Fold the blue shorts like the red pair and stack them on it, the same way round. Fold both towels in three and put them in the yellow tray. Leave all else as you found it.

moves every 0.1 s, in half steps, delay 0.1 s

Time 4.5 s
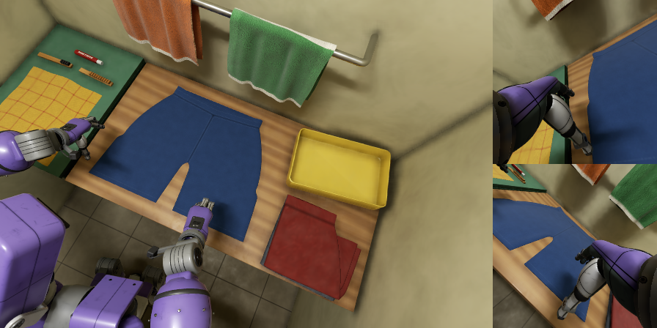C571 R477709277500600500519500598096t515488623i521606624m504606625r487607622e478642181 L385715345500600500482500402096t515512623i521394624m504394625r487393622e310693307

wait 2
R505498503
R510496506503502503500e514514497
R517496510505504505500e523526494
R524496513507504504500e528532495
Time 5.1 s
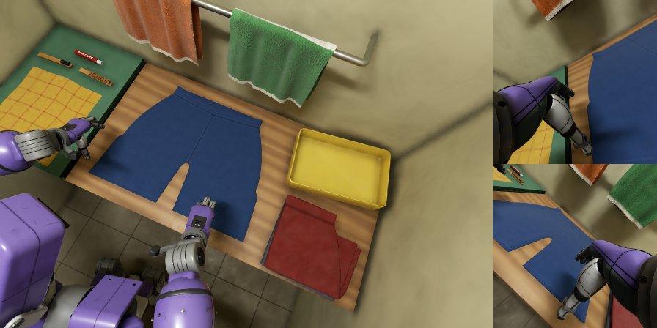C571 R479709278498600502520498598096t515488623i521606624m504606625r487607622e481645181 L385715345500600500482500402096t515512623i521394624m504394625r487393622e310693307

R531496517510504506500e534540498
R534496521510506508500e541548500
R539498526508508508500e547558505
R544504530509508510500e550568512
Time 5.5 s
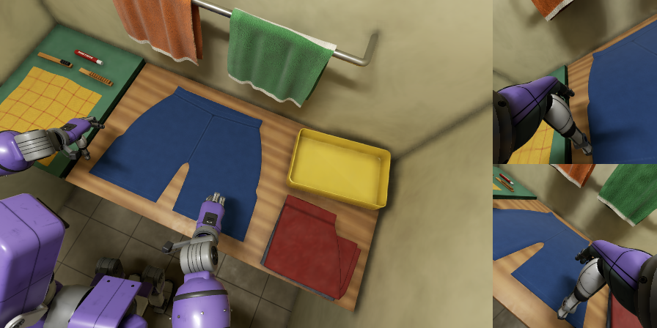C571 R487708283492599509525493597096t515488623i521606624m504606625r487607622e490655181 L384715345500600500482500402096t515512623i521394624m504394625r487393622e310693307

R546510536509508512500e552572518
R545514543509508512500e553578530
R541520550507508513500e551582541
R535526557505508513500e546582555
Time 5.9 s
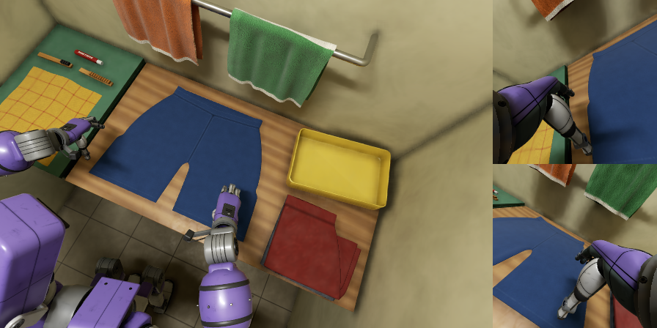C571 R496711293483597516531490595096t515488623i521606624m504606625r487607622e501673187 L385715345500600500482500402096t515512623i521394624m504394625r487393622e310693307

R529532567503508512500e542582570
R520536573500506510500e536580580
R507536581498504509500e526572590
R495536588496504507500e520566600
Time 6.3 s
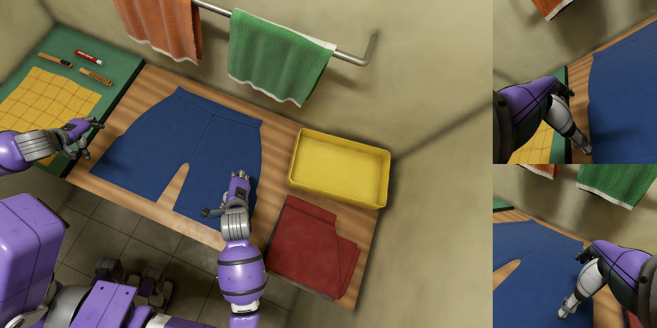C571 R500718309475595517536493593096t515488623i521606624m504606625r487607622e509690205 L385715345500600500482500402096t515512623i521394624m504394625r487393622e310693307

R483536593493504506500e508556611
R472526595492502502500e497542616
R461520594491500498500e488526612
R451514594490498494500e478518614
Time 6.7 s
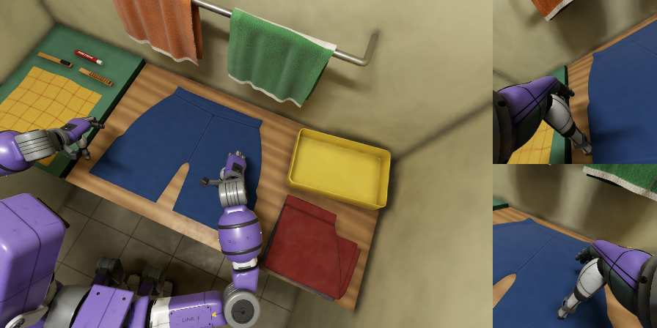C571 R493725330472596510537501593096t515488623i521606624m504606625r487607622e508700230 L385715345500600500482500402096t515512623i521394624m504394625r487393622e310693307

R447506587492500492500e471508608
R440500583491500490500e463500604
R438492577492500485500e458492597
R440486568494500485500e455484587
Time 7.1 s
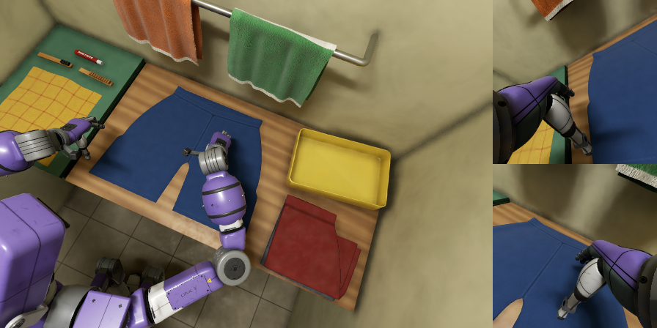C571 R481725348480598503537504593096t515488623i521606624m504606625r487607622e500700253 L385715345500600500482500402096t515512623i521394624m504394625r487393622e310693307

R442480557496500484500
R444478551496500484500
R451478543498502484500
R459480533499502486500
